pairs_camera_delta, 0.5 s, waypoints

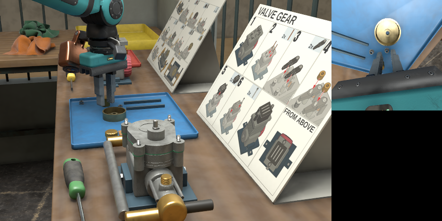R -149 -28 1050, 0 94 34, -68 25 -69, 21. Camera 373, 0 -94 -35

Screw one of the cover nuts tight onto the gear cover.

position x=+0 y=+17 z=+6 rotation rx=+0.3 ry=+0.2 rz=-0.1
